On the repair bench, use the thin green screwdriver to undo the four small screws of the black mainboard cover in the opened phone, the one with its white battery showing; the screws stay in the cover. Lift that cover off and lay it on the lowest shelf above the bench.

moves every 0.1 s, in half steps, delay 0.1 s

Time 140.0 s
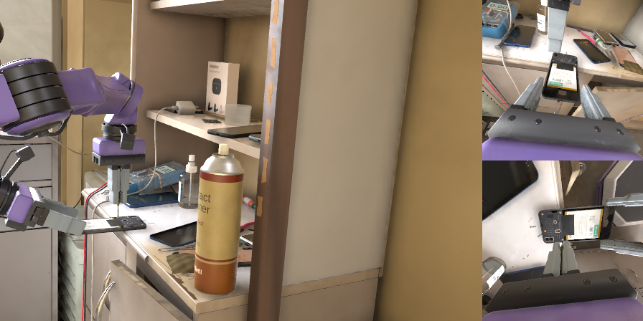C511 R445576508500600500429500429007e434518425 L430583492581541541545500411072e370491515

R500508498500340500500e512534497
R500508498500340500500e510534501
R502508498500340500500e510540499
R502508500500340500500e506536502
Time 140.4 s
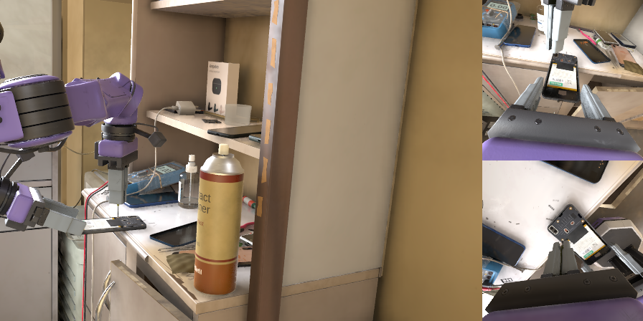C511 R445576508500600500506500400007e435523425 L430583492581541541545500411072e370491515

R502508500500342500500e506536500
R502508500500342500500e504536500
R502508500500340500500e502536504
R502508500500340500500e502538500
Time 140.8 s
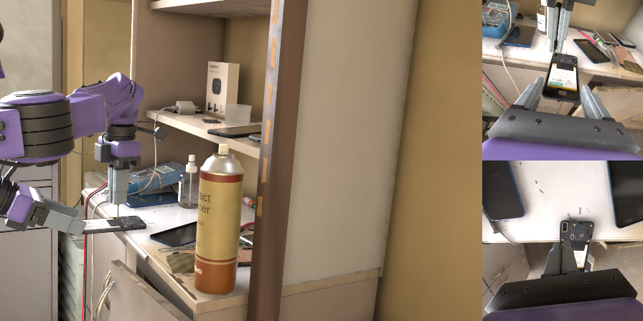C511 R445576508500600500578500438007e436528425 L430583492581541541545500411072e370491515

R502506500500340500500e500536504
R502506500500340500500
R502504500500348500500
R500494500500386500500
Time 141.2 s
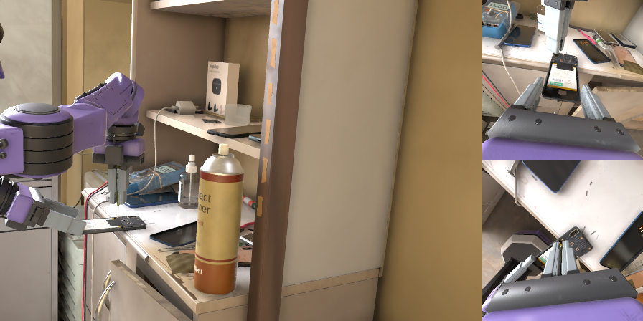C511 R445576508500600500599500517007e436532425 L430583492581541541545500411072e370491515

R500486500500432500500
R500484500
hold
hold
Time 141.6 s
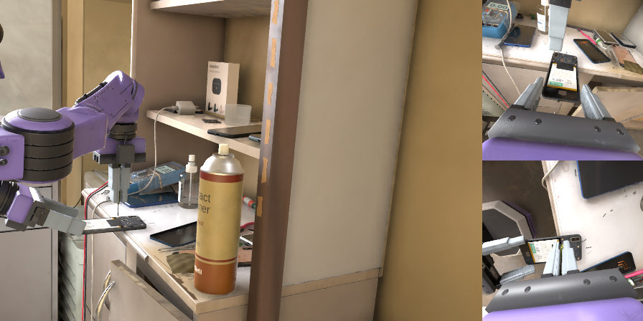C511 R445574508500600500585500553007e435532425 L430583492581541541545500411072e370491515

hold
R500498500
hold
R500494500500502500500
R502472494500514500500
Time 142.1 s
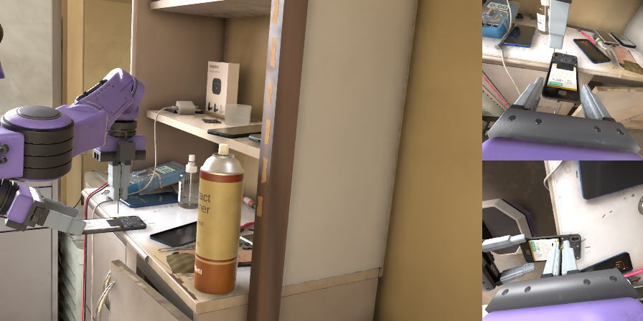C511 R445574508500600500585500553007e435532425 L430583492581541541545500411072e370491515

R505448484500534500500e508474492 L502500502
R512442467500568500500 L520500507500492500500
R516450453500600500500 L541500512500486500500
R521462441500624500500 L559500517500480500500
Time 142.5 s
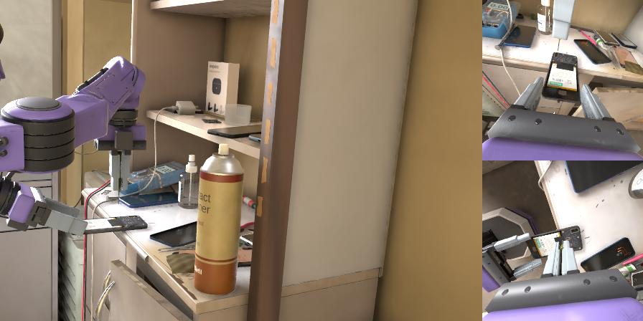C511 R447566504500600500596499528007e438527422 L432583493580541544548500412072e371492515

R521468435500634500500e537448436 L567498519500476500500
R523470433500638500500e532448432 L569498520500476500500
R521470435500640502500e527448433 L569498520500476500500
R521472435500640502500e521446435 L567498521500476500500
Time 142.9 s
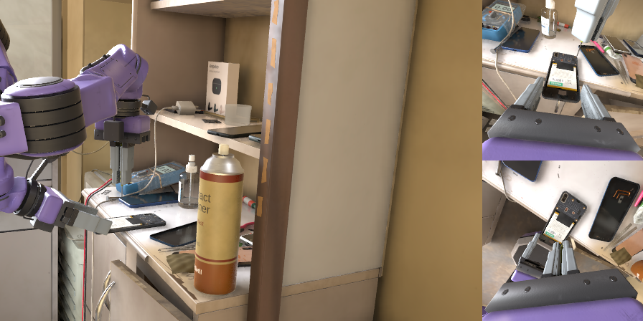C511 R450561494501600500590499457007e443519411 L443583496574541553559500419072e375496514

R521472437500642502500e513442437 L567498521500476498500
R519476441500640500500e505438442 L567498521502476498500
R519478445500640500500e499440446 L565498519502476498500
R517482449500640500500e495444452 L549498513
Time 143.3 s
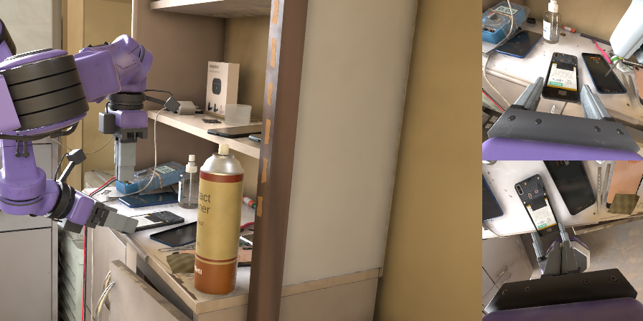C511 R453557485501600500537500407007e445510402 L453583500566541563569500428072e379501511

R518484455500640502500e492446458 L528498507500490500500
R514488459500642502500e488448465 L510498503
R514490463500640500500e484450471
R512494467500640500500e481450473
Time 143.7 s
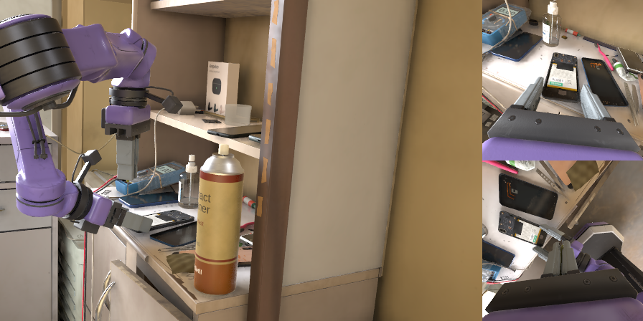C511 R456555479500600500464500407007e443501395 L457582501563541566572500431072e380502509

R512494469500640500500e479452477
R512494469500640500500e477452479
R512494469500640500500e475452481
R512494469500640500500e471454483
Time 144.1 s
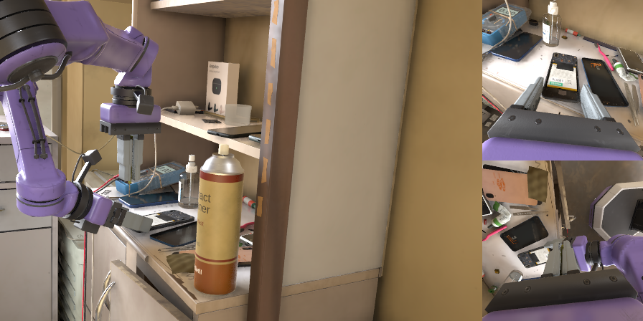C511 R458555474500600500410500456007e440494392 L457582501563541566572500431072e380502509

R512496469500640500500e469454488
R513496471500640500500e465454490
R513496471500640500500e464454492
R513494471500640500500e462456494
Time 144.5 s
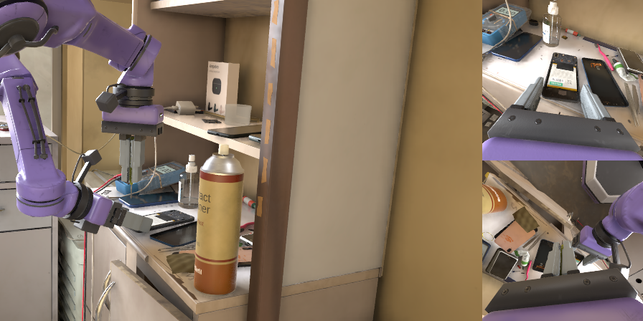C511 R460554469500600500404500529007e435487390 L457582501563541566572500431072e380502509

R512494469500642500500e460456496
R512494469500642500500e458458498
R512496469500640500500e456460502
R513494471500640498500e454462506
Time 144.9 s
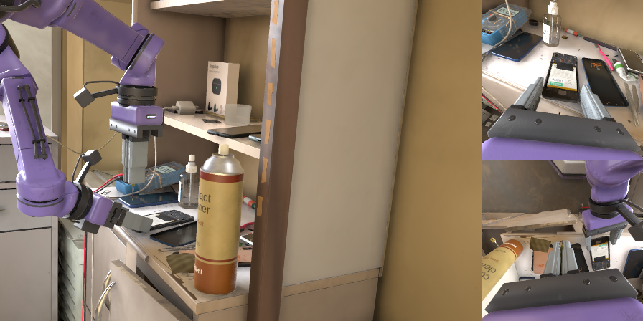C511 R462554465500600500450500587007e429480390 L457582501563541566572500431072e380502509

R512494469500640498500
R513494471500640498500
R512494469502640500500
R512494469502640500500e451472519
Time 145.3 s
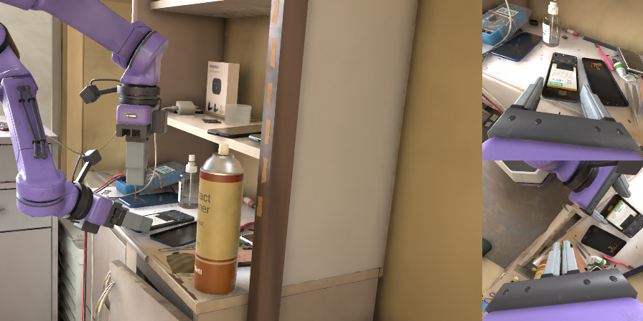C511 R464553460500600500522500597007e421475392 L457582501563541566572500431072e380502509

R512494469500640500500e453476520
R513496471500640500500e453478524
R513496471500632500500e455482526 L500500500500500500508
R509496480500598498500e465488520
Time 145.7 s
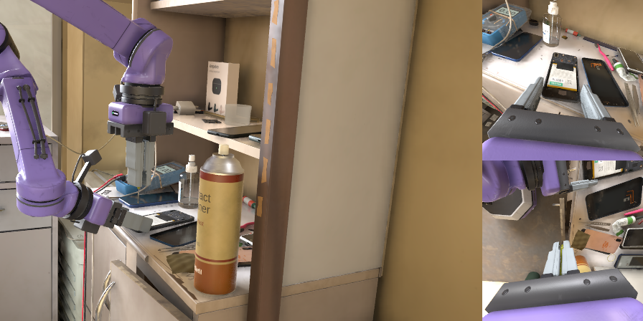C511 R465552456500600500582500557007e414471395 L457582501563541566572500431080e380502509

R505496488500558498500e479494511
Re490498507
hold
hold
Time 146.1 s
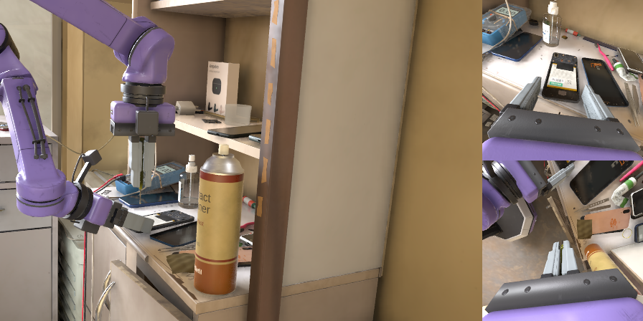C511 R466552454501600500594500534007e411470396 L457582501563541566572500431080e380502509

R500500500
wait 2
L500482500
L502468502
L515466513490500509500
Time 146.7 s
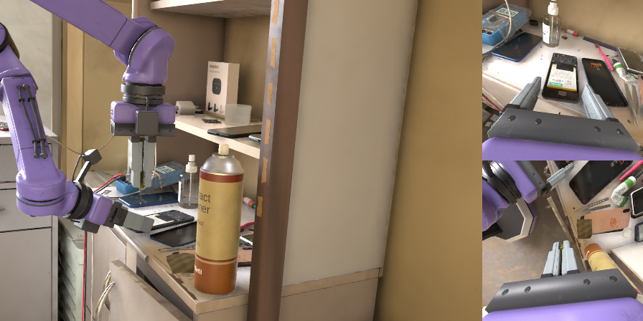C511 R466552454501600500594500534007e411470396 L457581501563541566572500431080e380501510

L530476528483500517497
L542490542475500525500
L549498550471500528497
L551502553469500528497
